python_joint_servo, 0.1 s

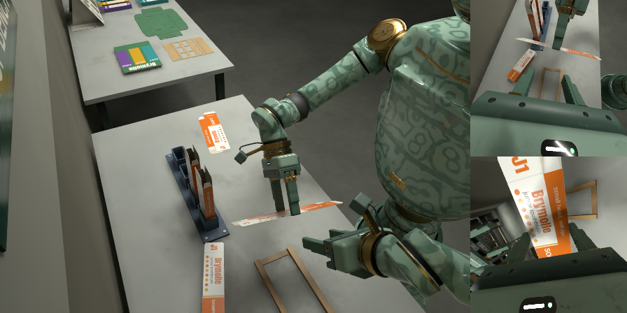R joints 55 16 -39 97 99 -101 -90, 514 8 217, 13 68 -72, -4 -72 -69, 77. L joints 83 54 -71 101 131 -68 -37, 520 141 276, 15 -74 -66, -98 -1 -21, 55. Torso joints 334. Base. Camera 813 419 847, -28 -67 -68, -91 41 -2
right.servo_j([0.959, 0.277, -0.673, 1.699, 1.720, -1.760, -1.570])
right.gripper.move(0.077)
left.servo_j([1.446, 0.937, -1.243, 1.760, 2.286, -1.194, -0.649])
left.gripper.move(0.055)
torso.move(0.334)
base.move(0.000, 0.000, 0.000)

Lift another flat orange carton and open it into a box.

right.servo_j([0.982, 0.230, -0.663, 1.663, 1.707, -1.759, -1.722])
right.gripper.move(0.075)
left.servo_j([1.423, 0.872, -1.263, 1.756, 2.199, -1.134, -0.621])
